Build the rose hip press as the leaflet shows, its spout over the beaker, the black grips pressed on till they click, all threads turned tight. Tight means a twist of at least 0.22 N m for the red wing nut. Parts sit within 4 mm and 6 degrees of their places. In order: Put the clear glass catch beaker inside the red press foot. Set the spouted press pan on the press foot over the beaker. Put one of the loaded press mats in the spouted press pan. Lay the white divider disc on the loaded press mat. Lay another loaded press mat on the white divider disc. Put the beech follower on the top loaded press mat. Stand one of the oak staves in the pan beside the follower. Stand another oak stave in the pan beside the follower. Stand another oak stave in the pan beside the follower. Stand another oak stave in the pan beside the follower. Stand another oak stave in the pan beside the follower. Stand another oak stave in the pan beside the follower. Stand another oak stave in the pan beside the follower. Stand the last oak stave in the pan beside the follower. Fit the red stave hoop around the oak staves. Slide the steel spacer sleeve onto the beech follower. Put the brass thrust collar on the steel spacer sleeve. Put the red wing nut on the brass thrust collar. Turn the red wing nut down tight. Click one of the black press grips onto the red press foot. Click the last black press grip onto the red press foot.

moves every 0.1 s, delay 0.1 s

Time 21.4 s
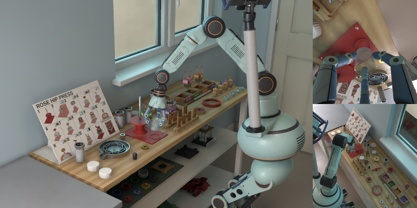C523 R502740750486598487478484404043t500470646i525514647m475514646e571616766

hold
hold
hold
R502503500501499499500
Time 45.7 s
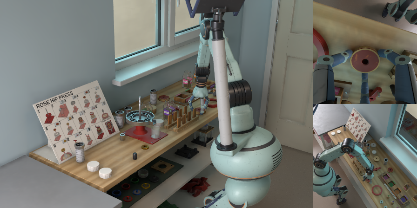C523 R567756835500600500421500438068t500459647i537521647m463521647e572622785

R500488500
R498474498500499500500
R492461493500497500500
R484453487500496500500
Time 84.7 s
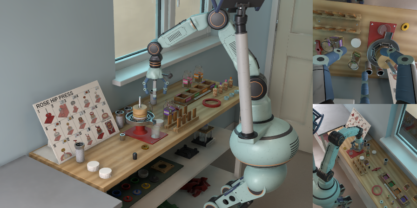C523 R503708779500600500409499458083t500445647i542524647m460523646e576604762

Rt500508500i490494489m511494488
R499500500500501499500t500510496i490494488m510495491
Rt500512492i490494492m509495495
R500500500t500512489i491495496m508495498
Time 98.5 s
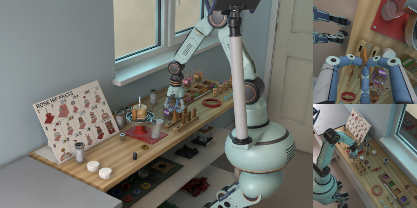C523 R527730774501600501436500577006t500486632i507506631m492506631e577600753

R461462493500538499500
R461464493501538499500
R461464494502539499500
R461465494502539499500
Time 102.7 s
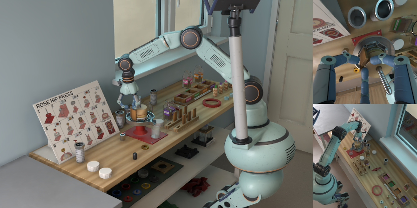C523 R471723764509600504599491513027t500478632i519511632m481511632e544624750

R504465502500488500500m499500500
R510455505499478499500m501500500
R519460509499471499500
R528475514499466499500
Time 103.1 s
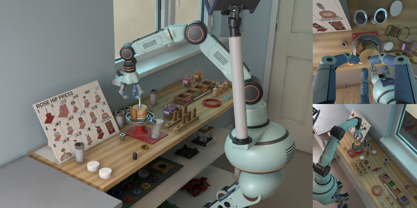C523 R474707765508600505592491538029t500478632i519511632m480511633e549618749

R534491518499464498500
R535504518499464498500
R535512518498463499500
R535515518498463499500
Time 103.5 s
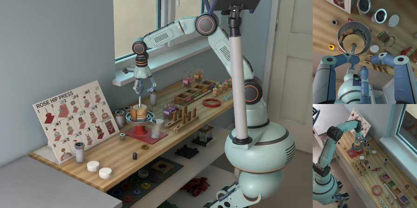C523 R487704772506600507565490575028t500478632i519511632m480511633e562608750

R534515518498464499500
R534516518498463498500
R534517518498463499500
R535517518498463499500
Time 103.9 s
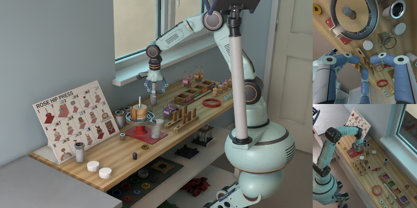C523 R502711780503600507514493599028t500478632i519511632m480511633e571603752

R535517519498463499500
R534518518497464499500
R533523517497463499500
R531529517497463499500
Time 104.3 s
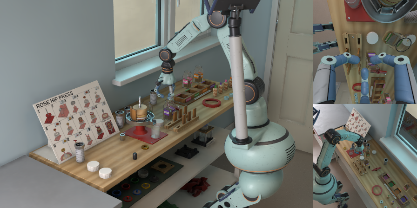C523 R517718788500600504459496591028t500478632i519511632m480511633e577601755

R525536514497468499500
R515544508498478500500
R507543504499487500500
R502534501500494500500
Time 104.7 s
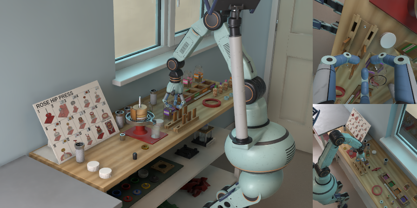C523 R528737794500600500422500562028t500478632i519511632m480511633e574604762

R501521500
R500508500
hold
hold
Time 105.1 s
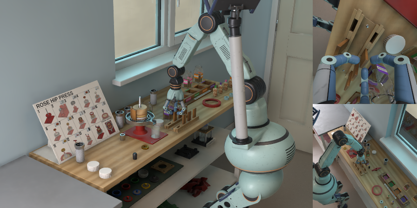C523 R529744794500600500420500560028t500478632i519511632m480511633e568609766

Rm501501499
hold
Rt500502500i498499500m503500500
Rt500505500i496498500m504498500
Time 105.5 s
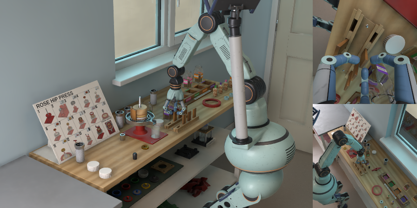C523 R529744794500600500420500560028t500478632i519511632m481511632e568609766

hold
Rt500504500i496498500m504497500
Rt500504500i496498500m504497500
Ri496498500m504498500
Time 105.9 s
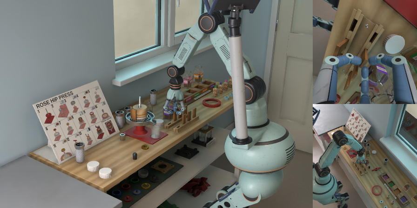C523 R529744794500600500420500560018t500483632i515509633m485508632e568609766

Rt500504500i496497500m504498500
Rt500501500i496497500m504498500
Ri500499500m500499500
Rt500502499i498499498m502498498
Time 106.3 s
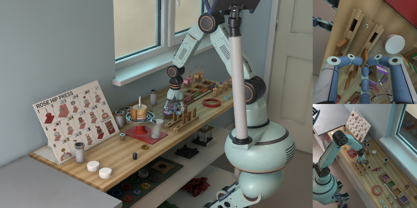C523 R529744794500600500420500560011t500485633i511507633m489507633e568609766

Rt500504497i496497496m504497496
Rt500506496i494496495m506496495
hold
R500491500i497496497m503496497
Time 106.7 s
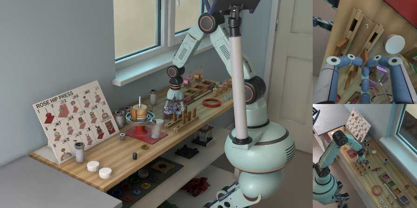C523 R529744794500600500420500560007t500486632i508507631m492507631e568609766

R500479500t500504498i500497500m500497500
R495470498500491499500
R489467495500479499500m499496500
R482470493499469499500i500496499
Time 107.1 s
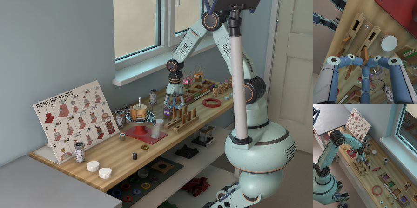C523 R527734794500600500414500552007t500486632i508507631m492507631e572606763

R478475491499464499500i498497498m502497498
R476480491498462499500m503497497
R475481490498461500500t500505497i497496497m504496497
R475483490498461500500
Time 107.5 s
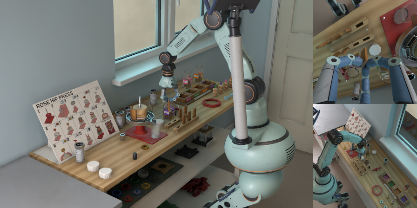C523 R517724790502600499400502499006t500486632i508506631m492506631e574603759

R475483490499462500500i496496497
R475484490498462500500
R475484490498461500500
R474484491498461500500
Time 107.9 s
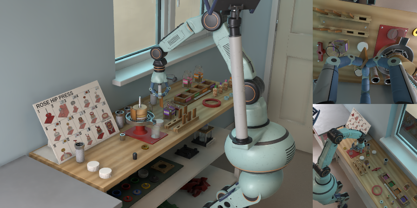C523 R506716785503600498418501443006t500486632i507506631m493506631e571604757

R474484490498462500500
R475484490497462500500
R475484490497461501500
R475485490497461501500
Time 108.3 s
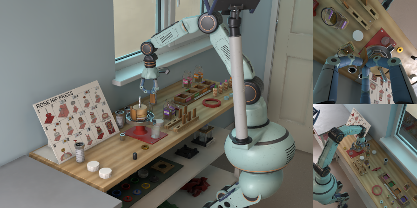C523 R495709781505600497464498407006t500486632i507506631m493506631e566607756

R475485490498462501500
R474487490497461501500
R474490490497461501500
R474497490497462501500
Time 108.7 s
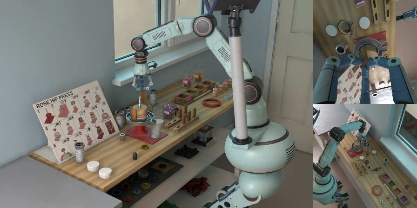C523 R485703777506600496515495401006t500486632i507506631m493506631e560611755

R475505490497462501500
R479521492497464501500
R486537495497469501500
R493541498498480501500
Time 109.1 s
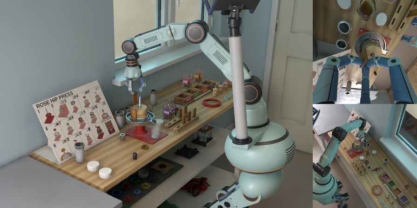C523 R474708772508600495570491430006t500486632i507506631m493506631e551619754

R498535500499492501500
R500521500i497496497m502496497
Rt500504498i499497498m501497498
hold
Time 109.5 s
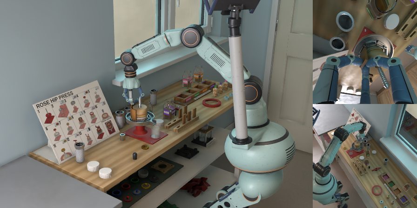C523 R473721772508600494579490439006t500486632i507506631m493506631e546624756

hold
R500501500
R499503499500501500500
R499503499
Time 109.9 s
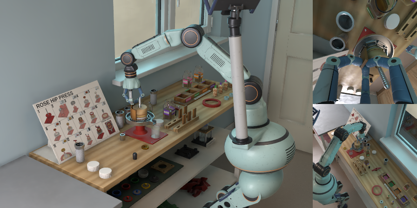C523 R473721772507600494579491439006t500486632i507506631m493506631e546624756

R500503499
R500504500
R500504500
R500503500
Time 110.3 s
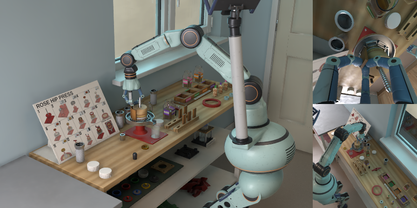C523 R472723771507600494578491438006t500486632i507506631m493506631e545625756

hold
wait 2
Rt500502499i500499499m500498499
Rt500499500i499500500m501500500
Rt500498500i502501500m498501500
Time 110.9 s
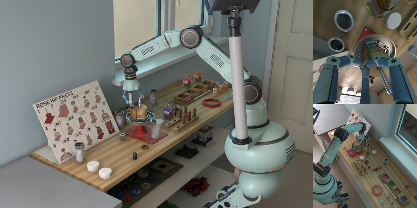C523 R473723771507600494578491438006t500486632i508506631m493506631e545625756

Rt500496500i504502500m496502500
Rt500492500i510505500m490505500
Rt500492500i510504501m490504501
Rt500496500
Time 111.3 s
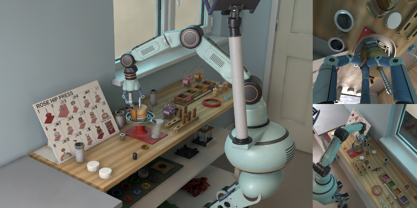C523 R473723771507600494578491438015t500481633i511509631m489509631e545625756

Rm496501502
Rt500501500i502500501m498500501
Ri502500501
R500492500500503500500i501500501m498500501
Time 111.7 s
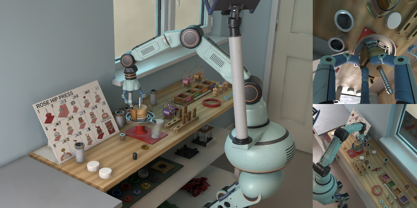C523 R473723771507600494578491438027t500477633i518511632m482511632e545625756

R501477500500508500500
R505464501500516500500m499500501
R512457503500527499500
R521463504500535499500
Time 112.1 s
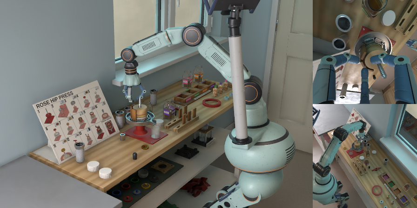C523 R473714772506600493569491429029t500478633i519511633m481511633e548621755

R529479505499538499500m501500500
R532496506499539498500
R532508507500538498500
R532514507500538498500
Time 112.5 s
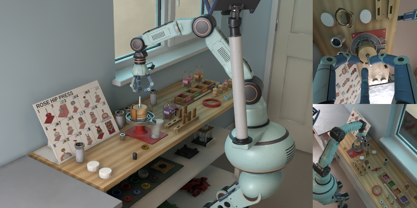C523 R483704773503599490527490404028t500478633i519511633m481511633e560611755

R532516507500539498500
R531518506501539498500
R531519506501538498500
R531518506501538498500
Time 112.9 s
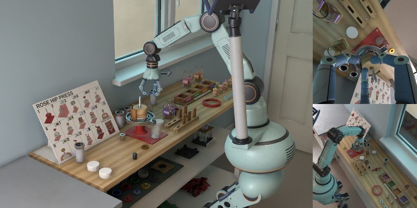C523 R499711777499599489461490408028t500478633i519511633m481511633e569605755

R532518506501539497500
R531518506501538497500
R531519506501538498500
R532519506501539498500
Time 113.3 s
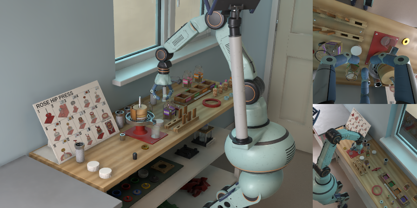C523 R513720780497600492417493445028t500478633i519511633m481511633e575602755

R532519506501539497500
R531519506502539497500
R530520506502538497500
R530522506502538497500
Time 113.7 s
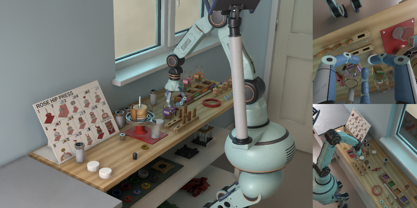C523 R527728783496600496400496502028t500478633i519511633m481511633e579600756

R529526506502539497500
R523527504502531497500
R513527502501519498500
R505520501501508499500
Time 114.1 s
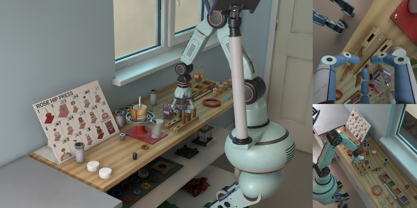C523 R539739785499600499416500554028t500478633i519511633m481511633e577602760

R501509500
R500502500500500500500
hold
hold
